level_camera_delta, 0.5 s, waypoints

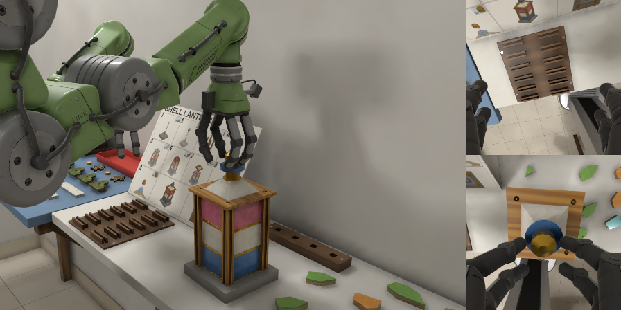R -12 286 887, 0 100 0, 69 0 -72, 38, tips 18 -27 147, 18 27 147, -18 27 147, -18 -27 147. L -276 338 1139, 0 100 0, 46 0 -89, 126, tips 18 74 147, 18 -74 147, -18 -74 147, -18 74 147. Base. Camera 561, 0 30 95, 100 -1 0

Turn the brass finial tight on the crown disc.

R502501499500489500493t500505500i500494500m500494500r500505500 L500500500500500500500 B500500500
